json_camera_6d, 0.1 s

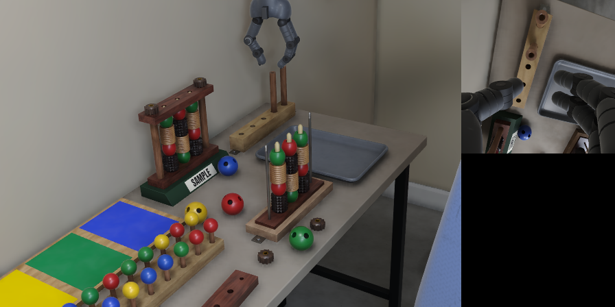R 113 -259 1841, 6 89 45, 92 12 -36, 38, tips 0 -31 177, 15 29 178, -15 30 178. Base. Camera 840, -7 -89 -46
{"arm": {"position": [0.113, -0.259, 1.841], "rotation": [0.375, -0.439, 0.817, 0.925, 0.117, -0.362], "gripper": 0.038, "thumb": [0.000, -0.031, 0.177], "index": [0.015, 0.029, 0.178], "middle": [-0.015, 0.030, 0.178]}, "base": [0.000, 0.000, 0.000]}

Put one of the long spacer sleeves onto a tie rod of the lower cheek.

{"arm": {"position": [0.110, -0.264, 1.870], "rotation": [0.358, -0.450, 0.818, 0.932, 0.117, -0.343], "gripper": 0.038, "thumb": [0.000, -0.031, 0.177], "index": [0.015, 0.029, 0.178], "middle": [-0.015, 0.030, 0.178]}, "base": [0.000, 0.000, 0.000]}
